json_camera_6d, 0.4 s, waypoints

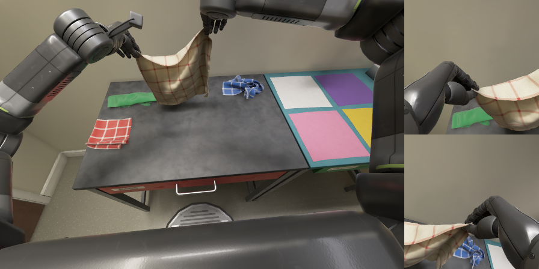R 15 -326 467, -9 14 99, 13 -98 15, 0, tips 15 41 125, 22 52 126, 4 47 125, -12 47 122, -28 49 109. L -220 -273 506, 15 11 98, 32 94 -15, 0, tips 14 -42 124, 23 -50 126, 4 -46 125, -13 -47 122, -27 -49 109. Base. Head -5 56. Camera 1411, 0 -55 -84
{"right": {"position": [0.015, -0.326, 0.467], "rotation": [-0.987, -0.146, -0.067, 0.135, -0.980, 0.149], "gripper": 0.000, "thumb": [0.015, 0.041, 0.125], "index": [0.022, 0.052, 0.126], "middle": [0.004, 0.047, 0.125], "ring": [-0.012, 0.047, 0.122], "little": [-0.028, 0.049, 0.109]}, "left": {"position": [-0.220, -0.273, 0.506], "rotation": [0.936, -0.336, -0.106, 0.318, 0.936, -0.151], "gripper": 0.000, "thumb": [0.014, -0.042, 0.124], "index": [0.023, -0.050, 0.126], "middle": [0.004, -0.046, 0.125], "ring": [-0.013, -0.047, 0.122], "little": [-0.027, -0.049, 0.109]}, "base": [0.000, 0.000, 0.000], "head": [-0.087, 0.976]}

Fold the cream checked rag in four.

{"right": {"position": [0.021, -0.317, 0.479], "rotation": [-0.995, 0.029, -0.097, -0.043, -0.988, 0.150], "gripper": 0.000, "thumb": [0.017, 0.058, 0.119], "index": [0.020, 0.042, 0.122], "middle": [0.005, 0.042, 0.123], "ring": [-0.012, 0.047, 0.122], "little": [-0.028, 0.049, 0.109]}, "left": {"position": [-0.232, -0.292, 0.475], "rotation": [0.992, -0.128, -0.023, 0.123, 0.981, -0.151], "gripper": 0.000, "thumb": [0.017, -0.056, 0.119], "index": [0.020, -0.039, 0.121], "middle": [0.005, -0.043, 0.124], "ring": [-0.013, -0.047, 0.122], "little": [-0.028, -0.049, 0.109]}, "base": [0.000, 0.000, 0.000], "head": [-0.085, 0.976]}
